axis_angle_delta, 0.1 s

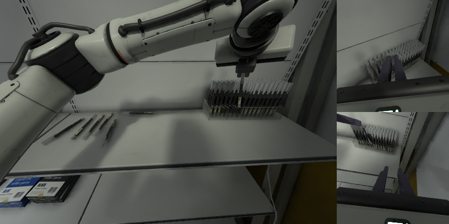R 405 -404 1313, 70 23 -67, 31 -95 0, 30. L 586 -132 1288, 81 -33 -49, -28 -95 17, 9. Base. Head 13 31. Camera 158 21 1366, 84 19 -51, 23 -97 0

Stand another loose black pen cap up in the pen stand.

right position: 0.0 -0.1 0.0
left position: 1.0 -1.8 -0.2; rotation: 0.87 0.49 0.03 8.6; gripper: 0.0
base: 0.0 0.0 0.0
